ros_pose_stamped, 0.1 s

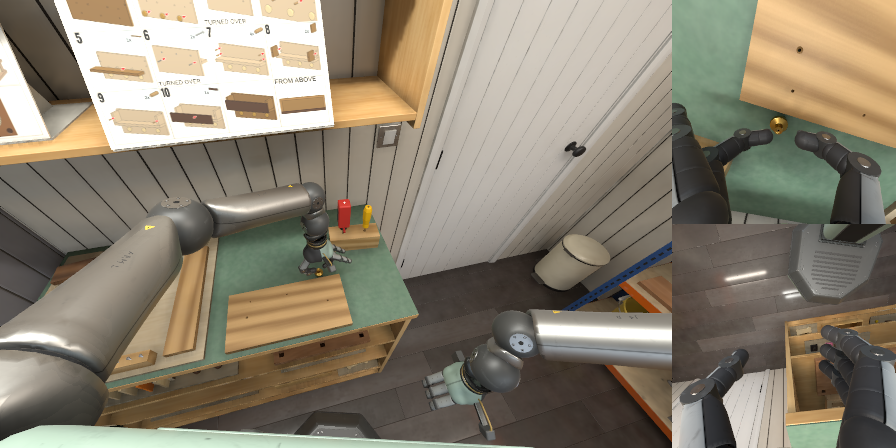R 256 -281 903, -1 0 -100, -18 98 0, 83, tips 0 -51 145, 23 50 147, 0 50 146, -23 50 147. L 580 76 933, 0 0 -100, -50 87 0, 22, tips 0 21 129, 23 -102 129, 0 -19 131, -23 -103 129. Base. Head 2 47. Camera 135 1 1641, 68 3 -73, 4 -100 0
right_pose: {position: {x: 0.2562, y: -0.2809, z: 0.9031}, orientation: {x: 0.091, y: -0.996, z: -0.002, w: 0.004}}
right_gripper: {position: 0.0834}
right_thumb: {thumb_x: 0.0000, thumb_y: -0.0513, thumb_z: 0.1453}
right_index: {index_x: 0.0230, index_y: 0.0496, index_z: 0.1466}
right_middle: {middle_x: 0.0000, middle_y: 0.0498, middle_z: 0.1464}
right_ring: {ring_x: -0.0230, ring_y: 0.0496, ring_z: 0.1467}
left_pose: {position: {x: 0.5804, y: 0.0757, z: 0.9333}, orientation: {x: 0.256, y: -0.967, z: 0.000, w: 0.001}}
left_gripper: {position: 0.0220}
left_thumb: {thumb_x: 0.0000, thumb_y: 0.0205, thumb_z: 0.1288}
left_index: {index_x: 0.0230, index_y: -0.1025, index_z: 0.1293}
left_middle: {middle_x: 0.0000, middle_y: -0.0192, middle_z: 0.1307}
left_ring: {ring_x: -0.0230, ring_y: -0.1028, ring_z: 0.1288}
base: {forward: 0.0000, left: 0.0000, turn_left: 0.000}
head: {pan: 0.040, tilt: 0.820}

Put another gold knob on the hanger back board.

right_pose: {position: {x: 0.2561, y: -0.2807, z: 0.9033}, orientation: {x: 0.091, y: -0.996, z: -0.001, w: 0.004}}
right_gripper: {position: 0.0835}
right_thumb: {thumb_x: 0.0000, thumb_y: -0.0509, thumb_z: 0.1448}
right_index: {index_x: 0.0230, index_y: 0.0496, index_z: 0.1464}
right_middle: {middle_x: 0.0000, middle_y: 0.0496, middle_z: 0.1467}
right_ring: {ring_x: -0.0230, ring_y: 0.0496, ring_z: 0.1465}
left_pose: {position: {x: 0.5798, y: 0.0755, z: 0.9332}, orientation: {x: 0.256, y: -0.967, z: 0.000, w: 0.002}}
left_gripper: {position: 0.0223}
left_thumb: {thumb_x: 0.0000, thumb_y: 0.0204, thumb_z: 0.1288}
left_index: {index_x: 0.0230, index_y: -0.1019, index_z: 0.1295}
left_middle: {middle_x: 0.0000, middle_y: -0.0189, middle_z: 0.1306}
left_ring: {ring_x: -0.0230, ring_y: -0.1027, ring_z: 0.1298}
base: {forward: 0.0000, left: -0.0004, turn_left: 0.004}
head: {pan: 0.038, tilt: 0.820}
